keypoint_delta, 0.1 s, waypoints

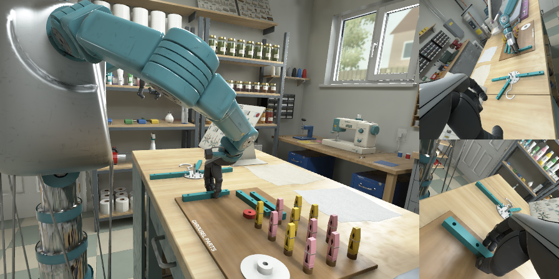R 25 288 696, 0 100 0, -40 0 92, 24, tips 15 27 125, 21 66 126, 4 67 126. L -263 40 1101, 0 100 0, -93 0 38, 36, tips 15 -12 112, 15 -82 113, 6 -44 74. Base. Camera 316, 1 19 98, 100 -5 0

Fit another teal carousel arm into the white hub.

R500501499499499506502499497t501505500i500497500m500496500 L499501501502500498502499499t500500501i500500500m500500500 B500500500
